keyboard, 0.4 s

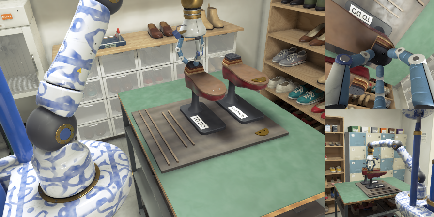R 86 340 919, 0 100 1, -33 0 94, 34, tips 0 -20 146, 22 14 146, -25 15 146. Base. Camera 566, -4 50 86, 100 7 0

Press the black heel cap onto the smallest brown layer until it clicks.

> x9 thumb 0 -56 32 index 51 30 44 middle -50 29 43
